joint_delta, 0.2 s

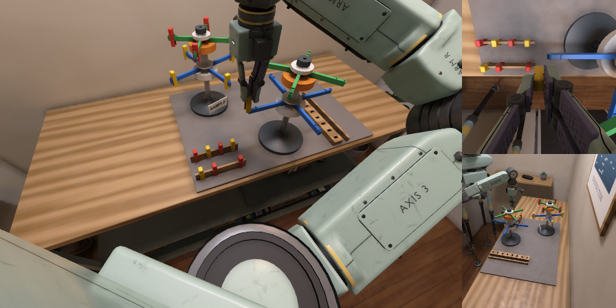R joints 43 109 -62 108 -61 109 36, 608 110 256, 0 0 -100, 63 -78 0, 12. Torso joints 597. Base. Camera 225 24 537, 56 19 -81, 33 -95 0

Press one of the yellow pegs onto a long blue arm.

R502513474461486492452488
